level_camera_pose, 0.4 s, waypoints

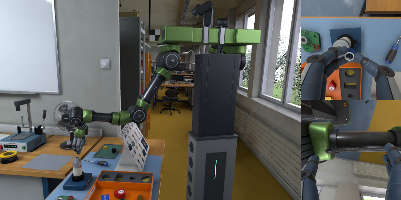R 538 -68 1495, 0 100 0, -18 0 98, 126, tips 0 -75 145, 12 74 147, -12 74 147. L -420 513 1128, -14 99 -3, 19 6 98, 10, tips 0 14 145, 12 -15 146, -12 -13 146. Base. Camera 1558, 0 18 98, 100 -1 0
R634483624500600500482500598126t500500500i500500500m500500500 L395628532486599497519506598010t500500500i500500500m500500500 B500500500

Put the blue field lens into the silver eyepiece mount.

Rt500501500 L393629525500600500512500599000t500493497i500506498m500507498
